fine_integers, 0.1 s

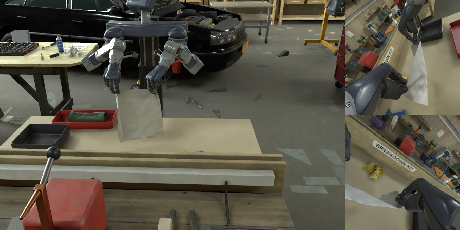R 665 -90 1122, 0 0 -100, 99 -16 0, 0, tips 17 49 123, 26 47 125, 6 52 127, -10 43 56, -22 42 51. L 666 102 1122, 0 0 -100, -66 75 0, 0, tips 15 -40 124, 24 -48 125, 6 -47 125, -10 -43 56, -22 -42 51. Base. Camera 2263 274 1744, -90 -4 -43, -4 100 -1
66462,-9013,112173,-23880,-20399,-8,0,1672,4918,12289,2608,4673,12457,627,5182,12658,-980,4264,5571,-2198,4171,5090,66589,10208,112157,11048,-29391,11,0,1464,-4039,12441,2377,-4844,12515,594,-4731,12527,-1028,-4296,5609,-2202,-4184,5094,0,0,0

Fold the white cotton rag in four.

66384,-8932,112197,-25014,-18987,23,0,1885,7208,11052,1848,3389,11792,472,3709,11786,-995,4205,5590,-2165,4172,5094,66501,10417,112070,10776,-29479,-2,0,1858,-6742,11243,1919,-3474,11892,460,-3496,11802,-1040,-4323,5598,-2139,-4105,5120,7,-22,-2
